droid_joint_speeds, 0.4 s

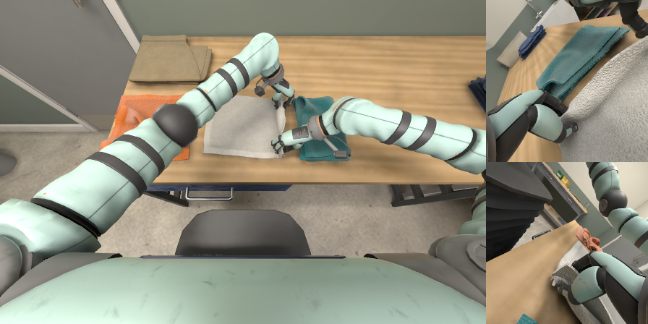R joints 50 69 -55 123 109 -52 -25, 379 -124 819, 0 14 -99, 0 99 14, 3, tips 13 35 102, 17 51 105, 2 50 104. L joints 78 -1 -35 45 88 -89 -20, 554 -129 817, -1 10 -99, 0 99 10, 2, tips 14 -34 103, 18 -49 105, 4 -48 104. Torso joints 192. Base. Head 0 57. Camera 157 -2 1284, 37 0 -93, 0 -100 0

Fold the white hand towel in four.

[0.11, 0.03, 0.02, 0.07, 0.05, -0.05, 0.14, 1.00, 0.000, 0.000, 0.000, 0.000, 0.000, 0.000, 0.002, -0.002, -0.002, 0.00, 0.08, 0.02, 0.19, 0.07, -0.16, 0.17, 1.00, 0.001, -0.003, -0.001, 0.001, 0.003, -0.002, -0.001, 0.003, 0.000, 0.000, 0.000, 0.000, 0.000, 0.00, 0.00]
